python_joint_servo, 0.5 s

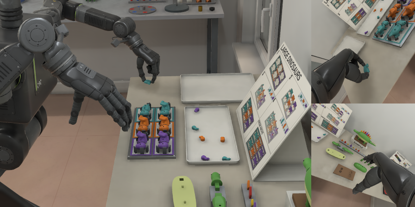R joints 93 89 -47 120 -88 95 -149, 355 -397 334, 0 0 -100, 100 0 0, 96, tips 15 -12 123, 21 106 124, 4 106 125, -13 107 122, -28 104 102. L joints 101 106 -112 122 82 -41 -4, 339 421 59, 0 0 -100, -94 35 0, 13, tips 15 -26 125, 15 -63 126, 6 -44 71, -10 -40 63, -22 -39 57. Torso joints 257. Base. Camera 599 -1266 827, -12 88 -46, 99 12 -4
right.servo_j([1.627, 1.550, -0.824, 2.094, -1.536, 1.652, -2.600])
right.gripper.move(0.096)
right.move_thumb(0.015, -0.012, 0.123)
right.move_index(0.021, 0.106, 0.124)
right.move_middle(0.004, 0.106, 0.125)
right.move_ring(-0.013, 0.107, 0.122)
right.move_little(-0.028, 0.104, 0.102)
left.servo_j([1.763, 1.849, -1.950, 2.138, 1.438, -0.724, -0.068])
left.gripper.move(0.013)
left.move_thumb(0.015, -0.026, 0.125)
left.move_index(0.015, -0.063, 0.126)
left.move_middle(0.006, -0.044, 0.071)
left.move_ring(-0.010, -0.040, 0.063)
left.move_little(-0.022, -0.039, 0.057)
torso.move(0.257)
base.move(0.000, 0.000, 0.000)

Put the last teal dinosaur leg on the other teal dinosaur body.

left.servo_j([1.763, 1.612, -1.891, 1.950, 2.075, -1.045, -1.153])
left.gripper.move(0.000)
left.move_thumb(0.015, -0.029, 0.124)
left.move_index(0.015, -0.060, 0.125)
left.move_little(-0.021, -0.039, 0.057)
